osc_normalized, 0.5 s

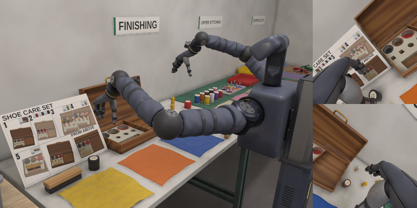R 575 -83 339, 0 0 -100, 100 0 0, 96, tips 15 -12 123, 21 106 124, 4 106 125, -13 107 122, -28 104 102. L 555 461 221, 0 0 -100, -100 0 0, 70, tips 15 -5 124, 24 -89 126, 6 -90 125, -10 -40 66, -22 -39 59. Base. Camera -337 1158 680, 62 -71 -33, -74 -67 3

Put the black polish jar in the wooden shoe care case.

[0.000, 0.000, 0.000, 0.000, 0.000, 0.000, -1.00, 0.000, 0.000, 0.000, 0.000, 0.000, 0.000, 0.000, 0.000, 0.000, 0.000, 0.000, 0.000, 0.000, 0.000, 0.000, 0.070, 0.384, -0.506, 0.000, 0.000, 0.000, -0.47, 0.000, 0.000, 0.000, 0.000, 0.000, 0.000, 0.000, 0.000, 0.000, 0.000, 0.000, 0.000, 0.000, 0.000, 0.000, 0.000, 0.000, 0.000]
